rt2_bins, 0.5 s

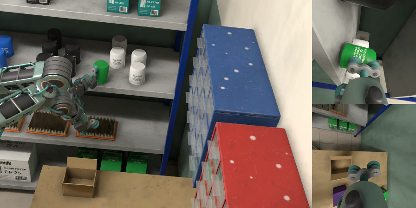R 532 69 303, 44 32 -84, 82 25 52, 40. L 491 548 188, 42 91 -1, 5 -1 100, 0. Camera 682 -951 1324, 5 76 -65, 99 2 11

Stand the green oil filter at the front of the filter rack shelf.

0 128 128 128 128 128 128 0 128 128 121 128 127 129 255
